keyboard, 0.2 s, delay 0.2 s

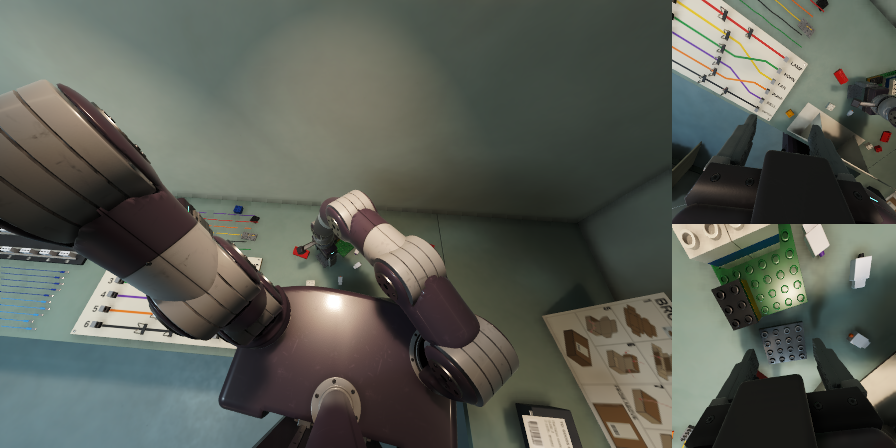R -40 894 374, 0 100 0, 60 0 -80, 78. L -352 527 262, 0 100 0, 95 0 30, 74. Base. Head 12 60. Camera 929, 0 87 50, 100 0 0

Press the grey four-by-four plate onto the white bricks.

R> f5
